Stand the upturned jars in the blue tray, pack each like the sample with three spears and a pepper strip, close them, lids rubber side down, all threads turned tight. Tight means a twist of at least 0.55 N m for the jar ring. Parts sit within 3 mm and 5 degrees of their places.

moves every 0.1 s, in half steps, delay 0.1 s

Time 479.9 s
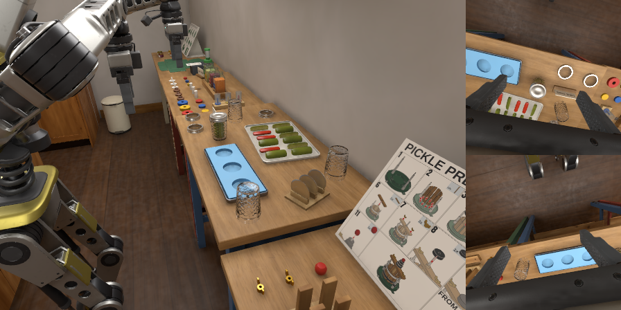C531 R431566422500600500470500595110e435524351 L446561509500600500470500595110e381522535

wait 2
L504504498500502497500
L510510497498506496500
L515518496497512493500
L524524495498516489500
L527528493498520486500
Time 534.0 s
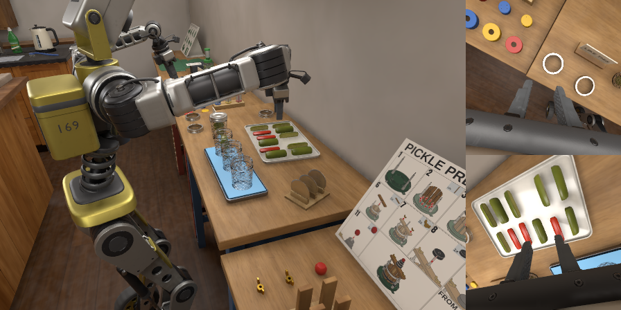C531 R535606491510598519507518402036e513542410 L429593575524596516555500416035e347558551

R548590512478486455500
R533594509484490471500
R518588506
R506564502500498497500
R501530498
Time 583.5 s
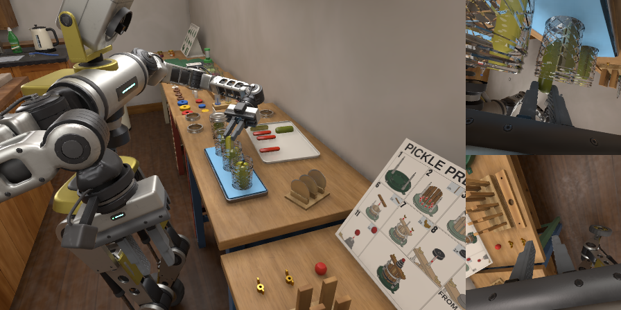C531 R466593322529596496406528480028e383561308 L489611461456537418588500453017e455587548

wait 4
L500498503
hold
hold
hold
L500500500500500500511
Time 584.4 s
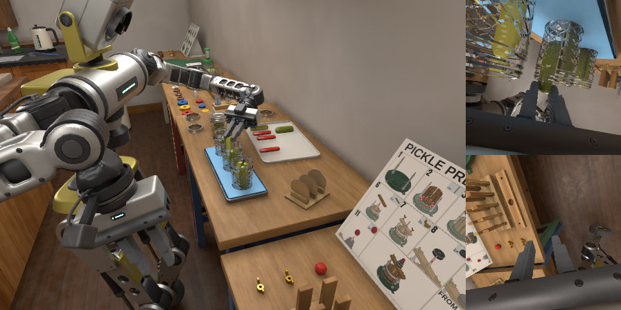C531 R466593322529596496406528480028e383561308 L489611461457537418588500453017e455586548

hold
hold
hold
L502492504501500498508
L507474510501500496500
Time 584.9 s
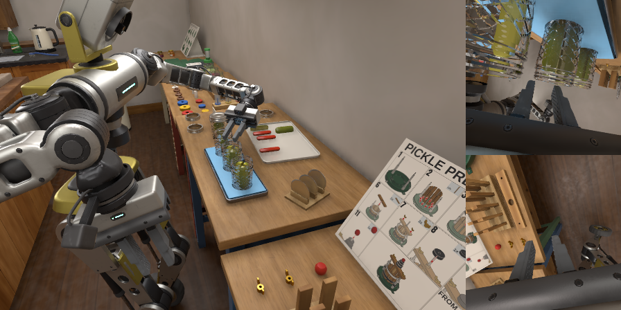C531 R466593322529596496406528480028e383561308 L489611461457537418588500453028e455586548

L522466531507502483500
L542468558518504461500
L557476578525506444500
L562486585530510438500
L562496585535514439500
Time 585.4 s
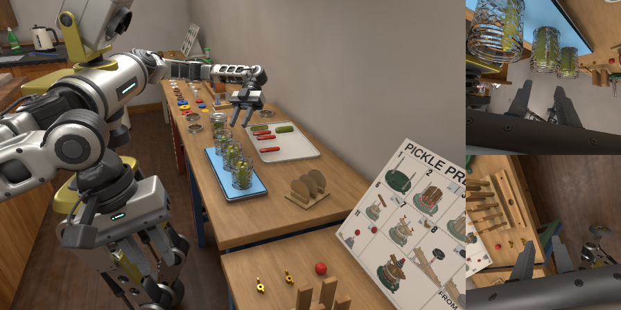C531 R466593322529596496406528480028e383561308 L498604473467557425584482450036e455578552

L561502586537516443500
L563506587538520444500
L564510586541522446500
L562516585546524450500
L561524583548524454500
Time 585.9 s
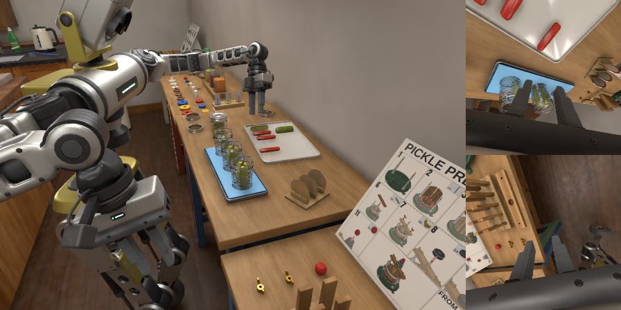C531 R466593322529596496406528480028e383561308 L516604497499589455557463426036e454571554

L559532582550526458500
L557540578555526461500
L554554571551524468500
L549570565542520476500
L537580551529512484500
